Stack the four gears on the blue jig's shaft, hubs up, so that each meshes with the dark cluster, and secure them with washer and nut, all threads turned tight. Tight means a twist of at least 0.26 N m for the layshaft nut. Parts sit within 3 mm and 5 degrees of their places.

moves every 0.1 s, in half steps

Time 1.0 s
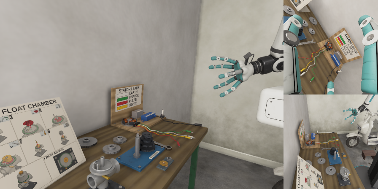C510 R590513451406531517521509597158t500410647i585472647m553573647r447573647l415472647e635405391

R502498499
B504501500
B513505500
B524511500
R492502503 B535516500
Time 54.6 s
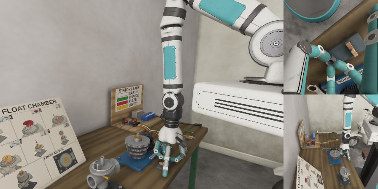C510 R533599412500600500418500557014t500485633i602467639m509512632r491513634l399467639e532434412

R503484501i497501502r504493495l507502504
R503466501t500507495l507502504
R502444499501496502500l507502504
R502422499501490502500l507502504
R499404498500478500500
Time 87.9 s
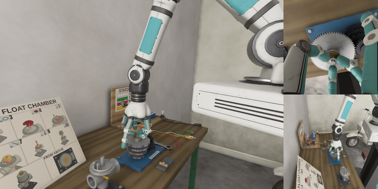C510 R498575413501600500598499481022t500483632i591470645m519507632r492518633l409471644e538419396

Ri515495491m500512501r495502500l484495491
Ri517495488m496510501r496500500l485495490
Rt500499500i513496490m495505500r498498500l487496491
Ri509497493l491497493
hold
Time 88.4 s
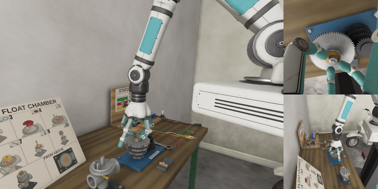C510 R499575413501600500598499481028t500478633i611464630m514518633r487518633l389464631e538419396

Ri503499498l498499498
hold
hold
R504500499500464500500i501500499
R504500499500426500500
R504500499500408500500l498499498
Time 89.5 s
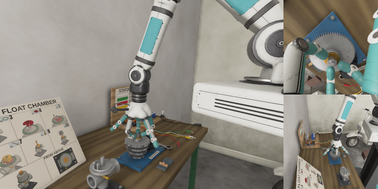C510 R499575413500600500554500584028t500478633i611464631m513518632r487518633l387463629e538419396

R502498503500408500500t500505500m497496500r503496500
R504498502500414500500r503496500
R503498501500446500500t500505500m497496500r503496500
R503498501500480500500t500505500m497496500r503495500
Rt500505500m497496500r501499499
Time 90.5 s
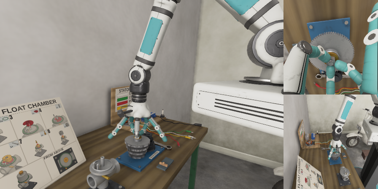C510 R499575414500600500507500600015t500486632i604466637m510513632r490513633l392465633e538420396

Ri496501503l506502505
Rl506502505
Ri499501501l506502504
R502498499500506500500l506502504
R502498499500538500500l506502504
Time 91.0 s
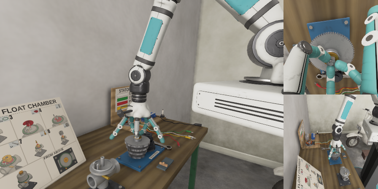C510 R499575414500600500511500599015t500486632i600468640m510513632r491513633l401468640e538420396

R504498499500572500500t500514489m491489490r509487489l507502504
R503498498500590500500t500516486i499500500m489488488r509485487l507502504
R503500498501592502500t500518484m486488486r508484486
R503500498501592502500t500519483m484488485r507482486l505502502
R503500498500594500500i496501502r505481485
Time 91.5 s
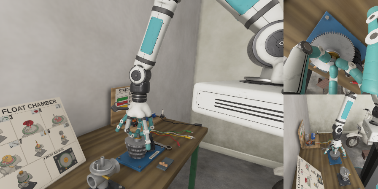C510 R499575414500600500580500560015t500487632i599468640m514509632r497516632l410470644e538419396

R502500496500594500500i495502503m482490485r503479485
R504500495500594500500
R504500495500594500500i495501502m480492485r500476484
R506500494499588498500
R506500491499556498500t501517484i497501501m480495486r497473484
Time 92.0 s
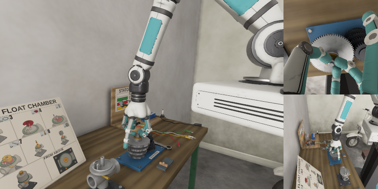C510 R498575415500600500599500484014t500488631i591470644m514505631r502519631l411471645e538420396

Rt501516484i497501501m481497487
R507498488500504500500m485493488r501478486
hold
R502498499
Rt500518483m484494488r499479488
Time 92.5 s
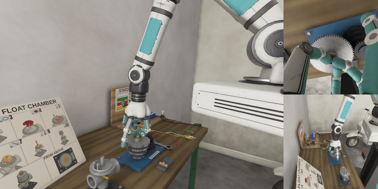C510 R498575415500600500598500479007t500490630i589471645m509500625r506515628l411471645e538420397

R504498495500498500500
Rt500517485m490497494
R502498499500500500500
hold
hold
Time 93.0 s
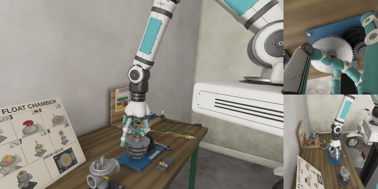C510 R498575416500600500598500478005t500492630i589471645m508500626r506515629l411471645e538420397

Rt500516485m489496493r498479489
R503498501500500500500r498479488
Rm490495492
hold
Rr498480487
hold
Rt500513486i502499500m493495492r498482488l498499500
Rt500503494i509497496m499502498r493489495l491497495
Rt500490501i517495490m506512504r485500501l483495490
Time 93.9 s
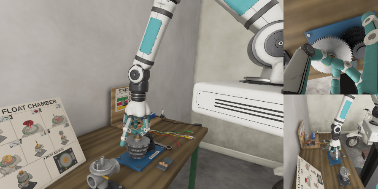C510 R498575416500600500597500478004t500493630i592470644m509500626r504513629l408470644e538420397

Rt500484503i517494488m510516506r481506503l483494488
Ri515495488r480507504
Ri510497492m503510503r483506505l491497492
Rm499505501r486503505
Rr490502505l496499497
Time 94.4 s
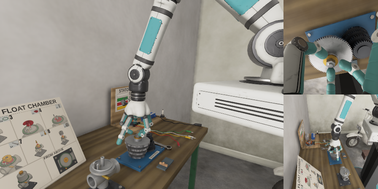C510 R497574416500600500598500478030t500477633i613463629m516517632r486518630l389464630e538420397

Rt500501500m498501501
Rr494502505
Rm499500500r495503506
Rm499500500r496503506
Rr497504506
R506504494500476500500r497504506
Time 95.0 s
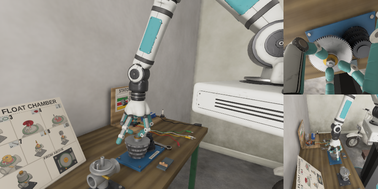C510 R498574416500600500598500479029t500478633i613463629m514518633r485517631l387463629e538419397

R510506486502436499500m499500500r498504506
R512508482502406499500
R514506488500394500500r498507507
R511502498498394501500r502501500
R506498501500396500500r503498497
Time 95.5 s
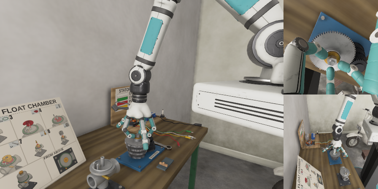C510 R499575413500600500580500561031t500478633i613464629m513518633r485520636l387463629e538420396

R504498502501396502500r503497496
R506498501500396500500
R506498501500404500500
R503498501500438500500
hold
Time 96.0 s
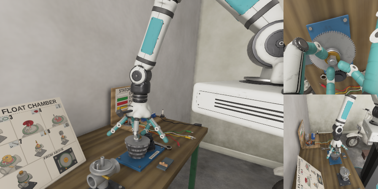C510 R500575414500600500516500599029t500478633i613464629m513518633r487518633l387463629e538419396

hold
hold
Rt500503500m498497500r502497500
Rt500505500m497496500r503495500
Rt500505500m497496500r503495500
Rt500505500m497496500r504495500
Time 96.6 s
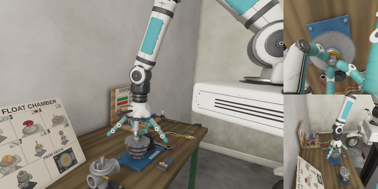C510 R500575414500600500517500599019t500483633i613464629m511515633r490514633l387463629e538419396

Rt500505500m500500499r504495500
Rt500505500m500500499r504495499
Rt500501499m499499499r501499499
Rt500507494i498500502m494492495r504494494l503501502
Rt500513488i495501504m491487490r508489489l506502505
Rt500514488i493502506m491487489r508488488l506502505
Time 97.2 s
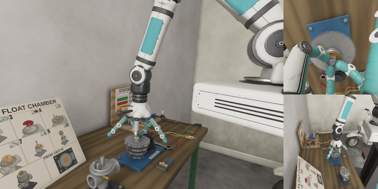C510 R500575414500600500517500599014t500486632i610464632m510515633r492511633l391465632e538419396

R503498501500512500500i494502505r509489489l506502505
R502498499500536500500i494502505l506502505
R502498499500554500500i494502505l506502505
R499498498501560502500t500516486i494502505m488486487r508487488l506502504
R497498499501560502500t500518484i494502504m484486485r506485487l506502504
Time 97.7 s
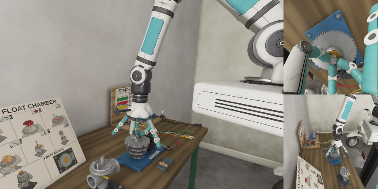C510 R500575413501600500552500585014t500486633i601467639m515512633r497512632l400467639e538419396

R494498502501560502500t500519482i497501502m482485483r506483485l507502504
R493498504501562502500m481486483r505483486l507502504
R492498506501562502500i498501501m478487482r505484487l507502504
R490498507501562502500m475488481r505486488l506502503
R489498509499564503500t501519481i497501502m472489480r505488489
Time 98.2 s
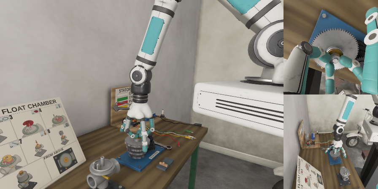C510 R500575412501600500589499546013t500487633i597469642m523509633r495504629l409470644e538419396

R491498511499550503500t500518482i497501502m476487483r508491489l503501501
R492498513499526503500
hold
hold
R491498518501512502500
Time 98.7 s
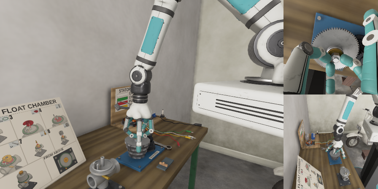C510 R500575411501600500595499531013t500488632i594469643m525508633r496505628l411471645e538419396

R490498521501520502500
R489498524499522503500
R489498527499522503500
R488498529499522503500
R489498531499520503500
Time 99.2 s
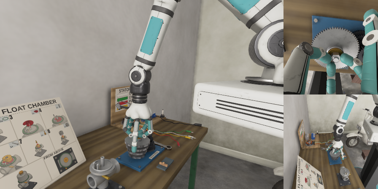C510 R500575411501600500599499515013t500489632i594469643m527506633r497505628l411471645e537420396

R490496533499514503500
R490496533
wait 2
R492496527
R494496521t500513488m478491488r504493493
R497496514t500505496m493496497r501497498
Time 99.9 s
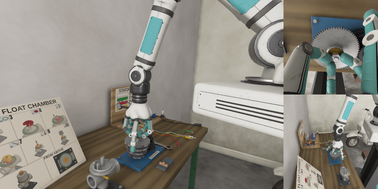C510 R500575411501600500599499511013t500489632i594469643m527505632r498505628l411471645e537420396

R499496510t500499500m500501500r500501500
R499498510r499501500
Rt500499499m500502500r499502500
Rt500499499m500502500
R496498512501502502500t500497499m502504500r498503500
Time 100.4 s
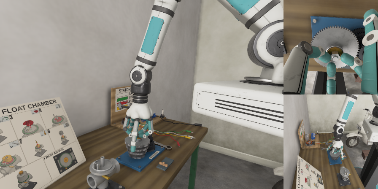C510 R500575411501600500599499510017t500487632i594469643m528506632r497506628l411471645e538419396

Rt500492500i506498496m501508500r494508502l492497496
Rt500487500i510497493m498511500r491512503l487496492
Rt500487501i513496490m493509501r492509504l487496492
R504490499t500497501i510497492m489506501r496504503l487496491
R506474491t500500501i509497493m494505500r496504502l491497494
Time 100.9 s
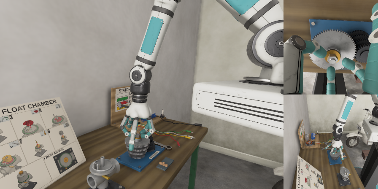C510 R500574413500600500600500510034t500474632i606466635m522518633r488517632l398467637e538419396

R506454491t500498500i506498495m497508500r495506501l493498495
R505436497t500493500m502510504r493508501l494498496
R501424502t500490504i501499499m504511508r493509504l495498496
R502420503t500489508i503499497m505509511r493510508
R501420502t500489512m506510510r494509511
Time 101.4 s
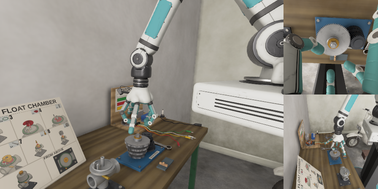C510 R500558412500600500600500510055t500465637i611464631m523531640r480527636l388463629e550409390

R501422502t500492509i502500498m504506506r495507509
R501434502m502503503
R501450502i502499498m500499501
R501468502m499498499
hold
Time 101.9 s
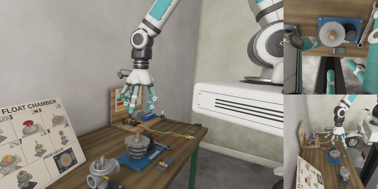C510 R500543412500600500600500510071t500457646i612464630m526536647r475535645l387463629e561403385

Ri501500499
hold
hold
R503498498
Ri502499498
hold
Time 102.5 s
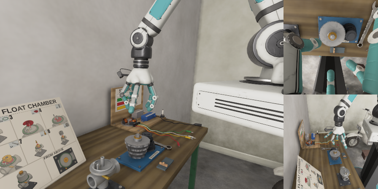C510 R499543412500600500600500510070t500457646i611464631m525535645r475535645l387463629e561403385

hold
Ri501500499
hold
hold
hold
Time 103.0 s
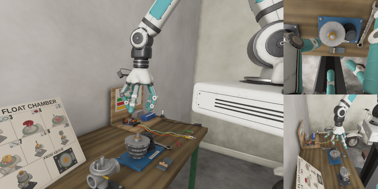C510 R499543412500600500600500510070t500457646i612464630m525535645r475535645l387463629e561403385

hold
Ri502499498
hold
